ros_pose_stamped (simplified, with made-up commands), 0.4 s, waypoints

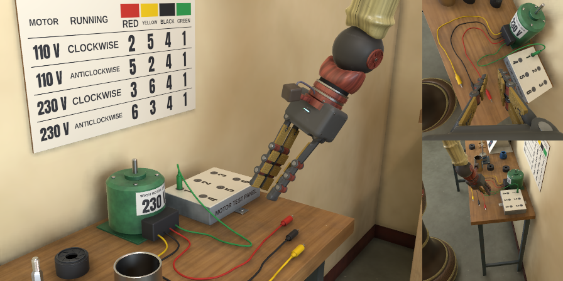R 544 122 95, 30 40 -87, 95 -16 26, 26. Base. Camera 6 703 419, 74 -61 -29, -63 -77 0
pose: {position: {x: 0.5443, y: 0.1217, z: 0.0947}, orientation: {x: -0.716, y: -0.648, z: -0.254, w: 0.047}}
gripper: {position: 0.0264}
base: {forward: 0.0000, left: 0.0000, turn_left: 0.000}

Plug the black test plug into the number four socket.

pose: {position: {x: 0.5022, y: 0.1152, z: 0.0585}, orientation: {x: -0.639, y: -0.768, z: -0.043, w: -0.008}}
